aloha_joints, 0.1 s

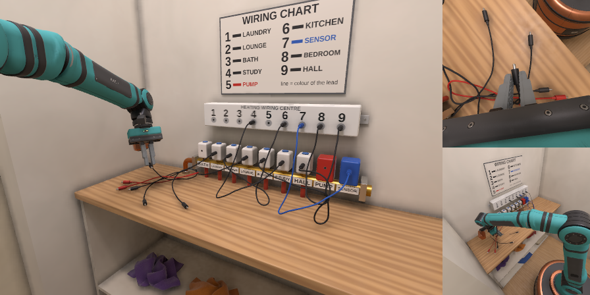R joints -15 14 94 -14 91 -38, 706 116 114, -24 -32 -92, -82 58 1, 12. Camera 80 -456 366, 88 41 -25, 42 -91 -2
[-0.262, 0.238, 1.644, -0.253, 1.584, -0.655, 0.11]

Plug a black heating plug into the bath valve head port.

[-0.262, 0.204, 1.672, -0.409, 1.437, -1.173, 0.00]
